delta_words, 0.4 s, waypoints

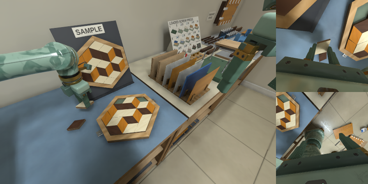R 239 141 174, 0 100 0, 100 0 7, 110. L -239 353 313, -2 100 -1, 83 1 -55, 37. Base. Camera 420, 0 68 73, 100 0 0

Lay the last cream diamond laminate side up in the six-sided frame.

R tipaway 0 L right 97 down 1 away 25 ccw 6 close 10 B500500500
